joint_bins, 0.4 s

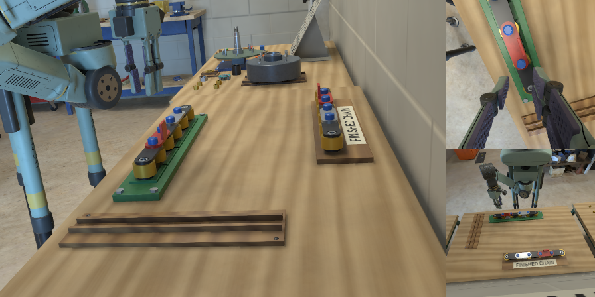R joints 108 111 -51 120 -50 110 -49, 459 -198 186, 0 0 -100, 97 -24 0, 32. Torso joints 583. Base. Camera 868 -1096 380, -26 91 -33, 96 25 -9

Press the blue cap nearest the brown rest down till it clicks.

done
